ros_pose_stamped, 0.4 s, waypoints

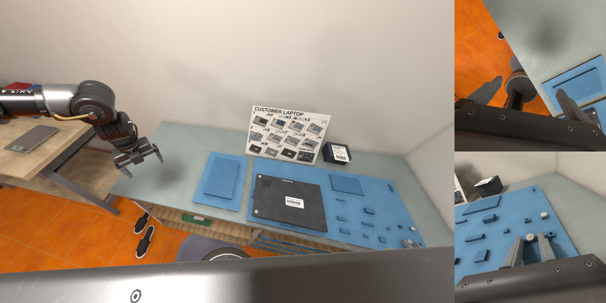R 174 -782 852, 87 -24 -42, -27 -96 0, 30. L 455 296 1099, 0 0 -100, 54 -84 0, 110. Base. Camera 114 -4 1593, 63 -3 -78, -5 -100 0
right_pose: {position: {x: 0.1739, y: -0.7816, z: 0.8522}, orientation: {x: 0.835, y: -0.116, z: 0.532, w: 0.073}}
right_gripper: {position: 0.0299}
left_pose: {position: {x: 0.4546, y: 0.2964, z: 1.0990}, orientation: {x: 0.960, y: 0.279, z: 0.000, w: 0.002}}
left_gripper: {position: 0.1100}
base: {forward: 0.0000, left: 0.0000, turn_left: 0.000}

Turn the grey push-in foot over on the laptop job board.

right_pose: {position: {x: 0.1773, y: -0.7809, z: 0.8518}, orientation: {x: 0.835, y: -0.116, z: 0.533, w: 0.073}}
right_gripper: {position: 0.0219}
left_pose: {position: {x: 0.4546, y: 0.2962, z: 1.0990}, orientation: {x: 0.960, y: 0.279, z: 0.000, w: 0.002}}
base: {forward: -0.0001, left: 0.0000, turn_left: 0.000}
